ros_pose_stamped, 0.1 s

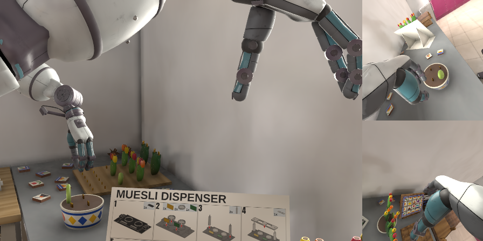R 696 -651 560, 8 -6 -99, 80 -59 10, 119, tips 21 -14 152, 30 130 154, 6 130 155. L 508 294 174, 0 0 -100, -36 93 0, 32, tips 22 -31 154, 34 -84 154, 9 -84 155. Camera 363 -1115 629, 34 92 -21, 94 -35 1
right_pose: {position: {x: 0.6961, y: -0.6515, z: 0.5605}, orientation: {x: 0.892, y: 0.448, z: 0.023, w: 0.046}}
right_gripper: {position: 0.1190}
right_thumb: {thumb_x: 0.0213, thumb_y: -0.0136, thumb_z: 0.1519}
right_index: {index_x: 0.0299, index_y: 0.1296, index_z: 0.1536}
right_middle: {middle_x: 0.0057, middle_y: 0.1303, middle_z: 0.1545}
left_pose: {position: {x: 0.5082, y: 0.2941, z: 0.1744}, orientation: {x: -0.181, y: 0.983, z: 0.001, w: 0.000}}
left_gripper: {position: 0.0322}
left_thumb: {thumb_x: 0.0216, thumb_y: -0.0314, thumb_z: 0.1536}
left_index: {index_x: 0.0341, index_y: -0.0838, index_z: 0.1543}
left_middle: {middle_x: 0.0088, middle_y: -0.0843, middle_z: 0.1548}

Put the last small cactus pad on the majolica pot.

right_pose: {position: {x: 0.6966, y: -0.6514, z: 0.5600}, orientation: {x: 0.893, y: 0.448, z: 0.023, w: 0.046}}
right_thumb: {thumb_x: 0.0212, thumb_y: -0.0135, thumb_z: 0.1519}
right_index: {index_x: 0.0300, index_y: 0.1295, index_z: 0.1536}
right_middle: {middle_x: 0.0057, middle_y: 0.1302, middle_z: 0.1545}
left_pose: {position: {x: 0.5411, y: 0.3229, z: 0.1625}, orientation: {x: -0.312, y: 0.950, z: -0.002, w: 0.009}}
left_gripper: {position: 0.0319}
left_thumb: {thumb_x: 0.0217, thumb_y: -0.0314, thumb_z: 0.1537}
left_index: {index_x: 0.0341, index_y: -0.0832, index_z: 0.1548}
left_middle: {middle_x: 0.0088, middle_y: -0.0837, middle_z: 0.1549}
